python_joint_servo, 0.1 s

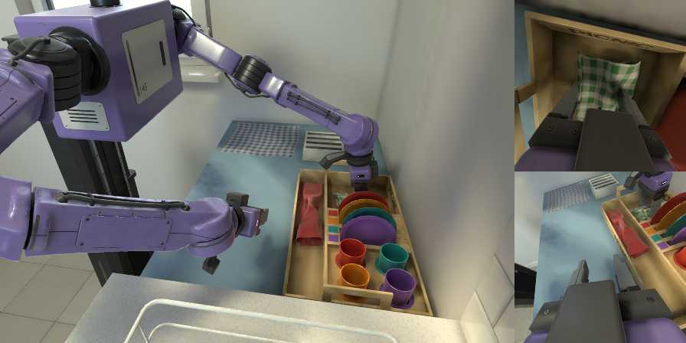R joints 71 84 76 120 -27 -39 -82, 394 -189 957, 15 83 -53, 98 -18 0, 48. L joints 63 -7 117 25 -109 -83 55, 654 45 845, 16 0 -99, 0 -100 0, 71. Torso joints 842. Base. Camera 512 -716 1405, -16 83 -54, 98 18 -2
right.servo_j([1.236, 1.467, 1.321, 2.087, -0.478, -0.689, -1.434])
right.gripper.move(0.048)
left.servo_j([1.105, -0.125, 2.034, 0.429, -1.894, -1.441, 0.955])
left.gripper.move(0.071)
torso.move(0.842)
base.move(0.000, 0.000, 0.000)

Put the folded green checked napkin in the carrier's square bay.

right.servo_j([1.235, 1.466, 1.322, 2.086, -0.477, -0.690, -1.435])
left.servo_j([1.105, -0.121, 2.034, 0.439, -1.893, -1.448, 0.962])
